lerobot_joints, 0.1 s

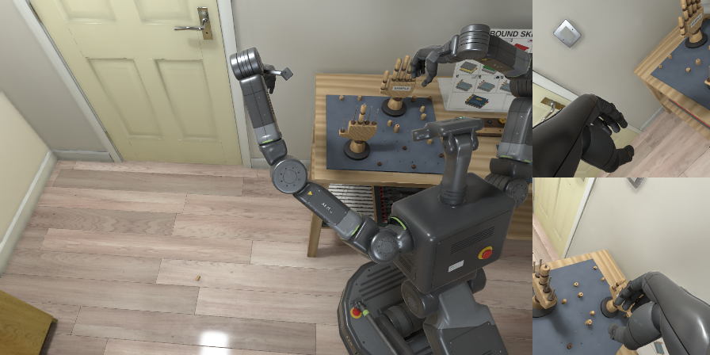R joints 157 32 -78 91 -81 107 -118, 479 -118 1111, 0 0 -100, 100 0 0, 29, tips 15 25 124, 21 69 126, 4 69 125, -13 69 121, -28 71 109. L joints 146 36 -76 38 102 -103 -27, 622 340 1104, 0 0 -100, -77 64 0, 28, tips 15 -25 124, 21 -68 125, 4 -69 125, -12 -70 122, -28 -72 109. Torso joints 78. Base. Camera -188 645 1917, 53 -19 -83, -38 -92 -4
{"right_j1.pos": 157.4, "right_j2.pos": 31.5, "right_j3.pos": -77.9, "right_j4.pos": 91.0, "right_j5.pos": -81.0, "right_j6.pos": 106.6, "right_j7.pos": -118.5, "right_grip.pos": 30, "right_thumb_x.pos": 15.0, "right_thumb_y.pos": 24.9, "right_thumb_z.pos": 124.2, "right_index_x.pos": 21.0, "right_index_y.pos": 68.6, "right_index_z.pos": 125.7, "right_middle_x.pos": 4.2, "right_middle_y.pos": 68.8, "right_middle_z.pos": 125.2, "right_ring_x.pos": -12.6, "right_ring_y.pos": 69.4, "right_ring_z.pos": 121.3, "right_little_x.pos": -28.0, "right_little_y.pos": 71.2, "right_little_z.pos": 109.5, "left_j1.pos": 146.4, "left_j2.pos": 36.4, "left_j3.pos": -76.3, "left_j4.pos": 37.8, "left_j5.pos": 102.2, "left_j6.pos": -102.7, "left_j7.pos": -27.5, "left_grip.pos": 30, "left_thumb_x.pos": 14.6, "left_thumb_y.pos": -25.3, "left_thumb_z.pos": 124.2, "left_index_x.pos": 21.0, "left_index_y.pos": -68.4, "left_index_z.pos": 125.5, "left_middle_x.pos": 4.1, "left_middle_y.pos": -69.0, "left_middle_z.pos": 125.3, "left_ring_x.pos": -12.4, "left_ring_y.pos": -69.7, "left_ring_z.pos": 121.6, "left_little_x.pos": -27.6, "left_little_y.pos": -71.7, "left_little_z.pos": 109.0, "t1.pos": 78.1, "forward.pos": 0.0, "left.pos": 0.0, "turn_left.pos": 0.0}

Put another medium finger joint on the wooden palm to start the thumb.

{"right_j1.pos": 157.4, "right_j2.pos": 31.4, "right_j3.pos": -77.9, "right_j4.pos": 90.9, "right_j5.pos": -81.1, "right_j6.pos": 106.6, "right_j7.pos": -118.5, "right_grip.pos": 30, "right_thumb_x.pos": 15.1, "right_thumb_y.pos": 24.7, "right_thumb_z.pos": 124.3, "right_index_x.pos": 21.0, "right_index_y.pos": 68.7, "right_index_z.pos": 125.7, "right_middle_x.pos": 4.2, "right_middle_y.pos": 68.5, "right_middle_z.pos": 125.7, "right_ring_x.pos": -12.5, "right_ring_y.pos": 69.5, "right_ring_z.pos": 121.2, "right_little_x.pos": -28.0, "right_little_y.pos": 71.4, "right_little_z.pos": 109.5, "left_j1.pos": 146.3, "left_j2.pos": 36.4, "left_j3.pos": -76.3, "left_j4.pos": 37.6, "left_j5.pos": 102.2, "left_j6.pos": -102.7, "left_j7.pos": -27.6, "left_grip.pos": 30, "left_thumb_x.pos": 14.6, "left_thumb_y.pos": -25.2, "left_thumb_z.pos": 124.2, "left_index_x.pos": 20.9, "left_index_y.pos": -68.4, "left_index_z.pos": 125.0, "left_middle_x.pos": 4.1, "left_middle_y.pos": -69.2, "left_middle_z.pos": 125.4, "left_ring_x.pos": -12.4, "left_ring_y.pos": -69.7, "left_ring_z.pos": 121.7, "left_little_x.pos": -27.4, "left_little_y.pos": -71.9, "left_little_z.pos": 109.0, "t1.pos": 78.0, "forward.pos": 16.9, "left.pos": 39.3, "turn_left.pos": -0.9}
